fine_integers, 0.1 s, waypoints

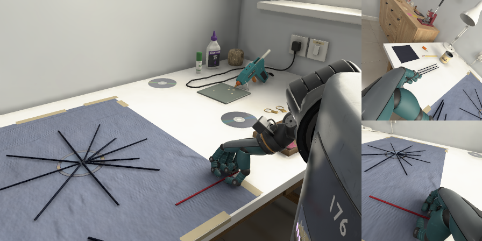R 175 -429 757, 33 33 -88, 71 -70 0, 7, tips 18 31 107, 18 63 108, 6 43 74, -10 40 66, -22 39 60. L 463 56 944, 22 -83 -51, -90 -38 23, 96, tips 15 12 123, 21 -106 124, 4 -106 125, -13 -107 122, -28 -104 102. Camera 205 197 1240, 10 -88 -46, -99 -12 1
17521,-42935,75703,-26562,-11100,-6689,727,1786,3092,10658,1779,6296,10796,607,4342,7419,-986,4026,6608,-2163,3914,5982,46302,5634,94411,19525,-11201,9016,9600,1503,1195,12310,2112,-10563,12425,395,-10616,12531,-1257,-10692,12153,-2816,-10436,10223

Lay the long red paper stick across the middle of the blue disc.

17505,-42870,75703,-26549,-11100,-6693,0,1787,3591,10659,1880,5789,10795,577,4354,7387,-994,3969,6567,-2143,3913,5990,46291,5700,94425,19522,-11207,9029,9600,1503,1196,12310,2112,-10563,12425,395,-10616,12530,-1257,-10692,12153,-2816,-10436,10223
